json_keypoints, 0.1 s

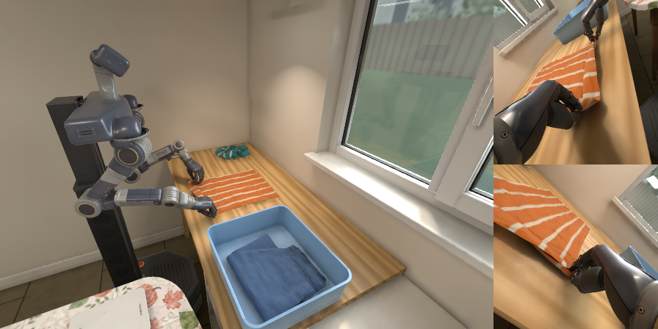R 328 -193 822, 23 4 -97, 96 14 24, 0, tips 16 44 123, 23 60 127, 4 50 123, -13 58 123, -29 57 110. L 340 121 821, 2 -16 -99, -51 85 -15, 0, tips 12 -43 122, 21 -54 126, 3 -59 126, -13 -58 123, -29 -58 110. Base. Camera 139 -1055 1542, 37 81 -46, 91 -41 0
{"right": {"points": [300.0, -197.4, 938.3, 318.5, -194.2, 819.4, 337.8, -191.4, 824.1], "thumb": [16.3, 43.7, 122.5], "index": [22.7, 59.8, 127.2], "middle": [4.2, 50.1, 123.2], "ring": [-13.4, 57.5, 122.8], "little": [-28.9, 57.3, 110.3]}, "left": {"points": [337.2, 139.7, 939.5, 335.1, 129.3, 819.5, 345.2, 112.3, 822.5], "thumb": [12.2, -43.2, 122.4], "index": [21.5, -54.4, 125.6], "middle": [3.3, -59.1, 126.1], "ring": [-13.1, -57.9, 122.6], "little": [-29.4, -57.8, 110.1]}, "base": [0.0, 0.0, 0.000]}

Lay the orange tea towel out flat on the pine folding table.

{"right": {"points": [301.4, -198.1, 939.7, 301.4, -197.6, 817.1, 350.3, -190.6, 827.5], "thumb": [14.6, 23.7, 124.3], "index": [20.7, 70.3, 125.6], "middle": [3.7, 70.3, 125.9], "ring": [-13.0, 66.3, 121.5], "little": [-27.8, 67.6, 109.3]}, "left": {"points": [337.4, 138.4, 940.6, 326.9, 142.6, 818.7, 352.0, 101.8, 824.7], "thumb": [15.7, -23.5, 124.5], "index": [20.4, -69.0, 125.5], "middle": [4.4, -68.9, 124.9], "ring": [-12.6, -67.9, 121.8], "little": [-27.6, -69.6, 109.5]}, "base": [0.1, 0.2, 0.000]}
